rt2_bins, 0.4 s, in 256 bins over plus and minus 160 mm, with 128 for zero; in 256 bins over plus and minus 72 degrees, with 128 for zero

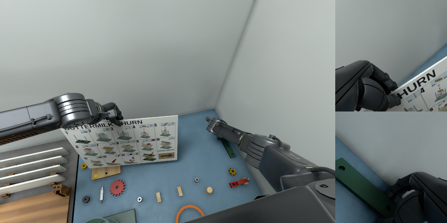R 473 -432 12, 0 0 -100, 3 -100 0, 36, tips 13 15 105, 20 64 106, 5 64 105, -8 34 55, -18 33 50. L 480 69 342, -13 -24 -96, -98 18 9, 0, tips 13 -33 105, 20 -45 105, 4 -44 104, -8 -36 47, -18 -35 42. Base. Camera 127 -19 812, 60 -15 -79, -25 -97 0

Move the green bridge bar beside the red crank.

0 128 127 128 128 128 128 208 128 131 128 128 123 128 128 125 128 128 128 128 128 128 128 128 128 128 128 128 128 255 127 128 129 128 128 128 128 128 128 128 128 128 128 128 128 128 128 128
